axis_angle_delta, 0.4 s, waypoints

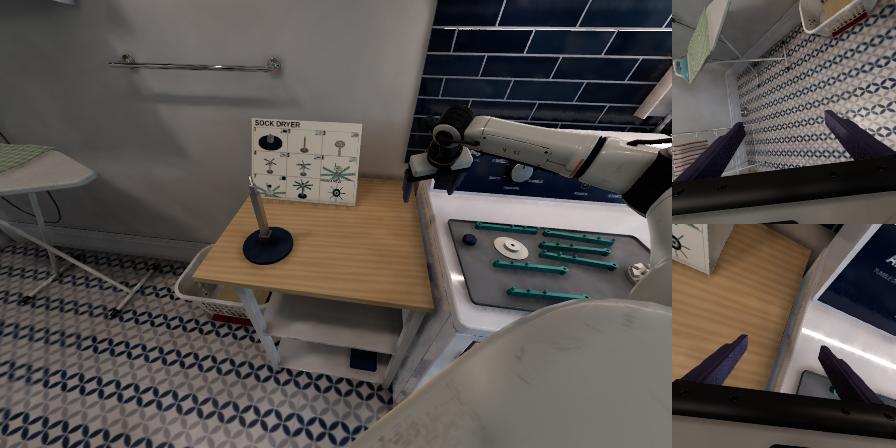R 498 -571 81, 28 -35 -89, -47 -86 19, 114. L 382 538 209, 68 20 -71, -51 -56 -65, 128. Base. Camera 141 -44 483, 64 -39 -67, -52 -85 0

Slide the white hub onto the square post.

right position: -2.7 -12.0 -0.2; rotation: 0.00 -0.36 -0.93 25.3
left position: 0.0 0.0 0.0
